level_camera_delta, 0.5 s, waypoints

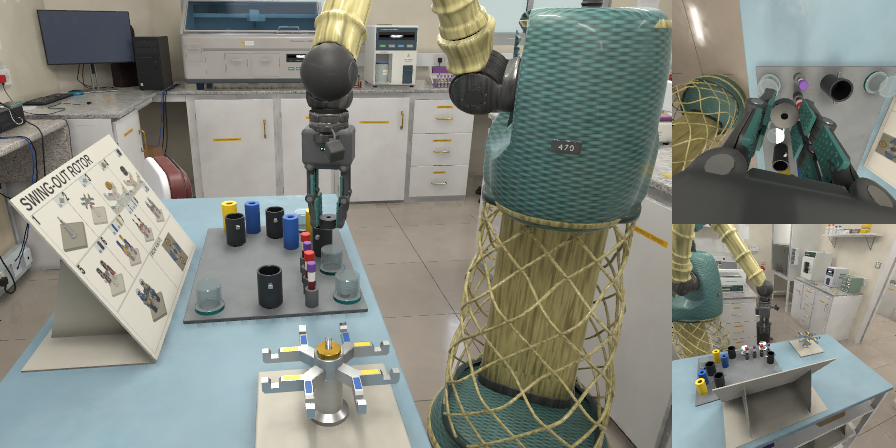R -10 298 806, 0 100 1, -99 0 16, 30. Camera 475, 0 37 93, 100 -1 0

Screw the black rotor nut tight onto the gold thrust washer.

R503504297499453500470
